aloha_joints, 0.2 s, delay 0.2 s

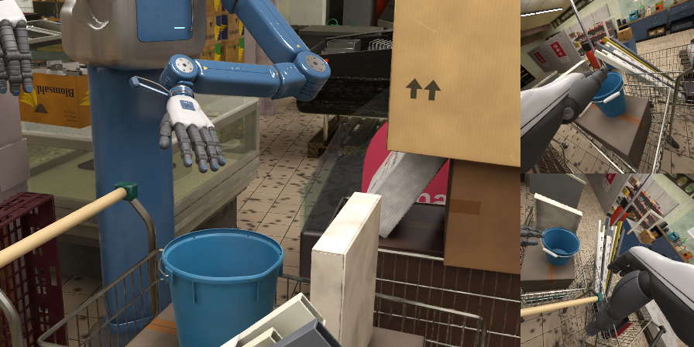R joints -11 146 -28 124 71 1 67, 581 -539 1360, 0 0 -100, 100 0 0, 136, tips 21 -15 175, 30 148 177, 6 149 178, -18 150 173, -40 147 146. L joints 51 13 -84 109 6 -80 89, 617 -206 1114, 15 -27 -95, -98 10 -18, 42, tips 79 -147 106, 38 -204 137, 6 -218 144, -25 -206 138, -56 -171 126. Torso joints 673. Camera 1947 -837 1569, -80 53 -30, 55 84 1
[0.890, 0.232, -1.461, 1.900, 0.110, -1.391, 1.556, 0.31, 0.079, -0.147, 0.106, 0.038, -0.204, 0.137, 0.006, -0.218, 0.144, -0.025, -0.206, 0.138, -0.056, -0.171, 0.126, -0.185, 2.557, -0.486, 2.160, 1.238, 0.018, 1.162, 1.00, 0.021, -0.015, 0.175, 0.030, 0.148, 0.177, 0.006, 0.149, 0.178, -0.018, 0.150, 0.173, -0.040, 0.147, 0.146, 0.673]

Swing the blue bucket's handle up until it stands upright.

[0.792, 0.214, -1.526, 1.761, -0.062, -1.207, 1.646, 0.31, 0.079, -0.148, 0.105, 0.038, -0.204, 0.138, 0.006, -0.218, 0.144, -0.025, -0.205, 0.139, -0.057, -0.174, 0.120, -0.186, 2.559, -0.486, 2.160, 1.239, 0.019, 1.163, 1.00, 0.021, -0.015, 0.175, 0.030, 0.148, 0.177, 0.006, 0.149, 0.178, -0.018, 0.150, 0.173, -0.040, 0.147, 0.146, 0.672]
